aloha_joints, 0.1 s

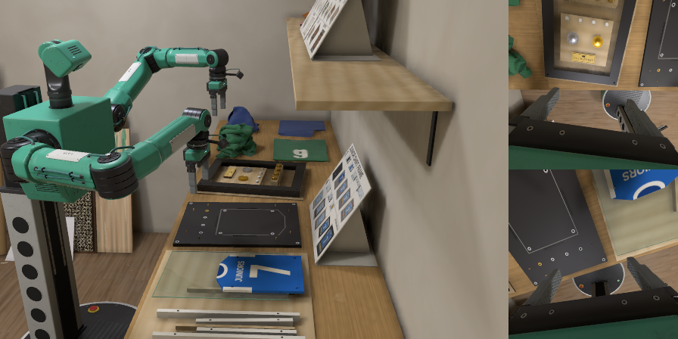R joints 95 24 -83 102 -83 98 -102, 534 -35 222, 0 0 -100, 0 -100 0, 110. L joints -5 114 18 108 116 -94 23, 446 488 328, 0 0 -100, 0 -100 0, 110. Torso joints 599. Base. Camera 1029 -1416 831, -21 91 -36, 98 22 -1
[-0.081, 1.985, 0.309, 1.882, 2.031, -1.638, 0.410, 1.00, 1.661, 0.418, -1.448, 1.773, -1.457, 1.710, -1.775, 1.00, 0.599, 0.000, 0.000, 0.000]

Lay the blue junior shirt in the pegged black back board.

[-0.088, 1.989, 0.312, 1.879, 2.033, -1.635, 0.409, 1.00, 1.659, 0.419, -1.448, 1.769, -1.458, 1.710, -1.779, 1.00, 0.599, 0.036, -0.022, 0.034]
